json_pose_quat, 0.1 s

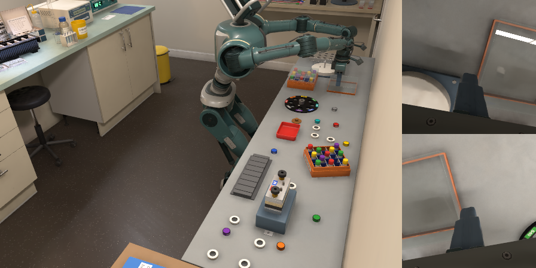R 532 19 63, 0 -1 -100, -15 -99 1, 0. L 561 194 63, -1 0 -100, -16 -99 0, 0. Base. Camera 321 -1801 915, -23 80 -55, 97 25 -5
{"right": {"position": [0.532, 0.019, 0.063], "rotation": [0.006, 0.997, -0.075, 0.003], "gripper": 0.000}, "left": {"position": [0.561, 0.194, 0.063], "rotation": [0.002, -0.997, 0.080, 0.004], "gripper": 0.000}, "base": [0.000, 0.000, 0.000]}

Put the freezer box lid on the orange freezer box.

{"right": {"position": [0.533, 0.021, 0.045], "rotation": [0.003, 0.997, -0.075, 0.004]}, "left": {"position": [0.561, 0.192, 0.044]}}
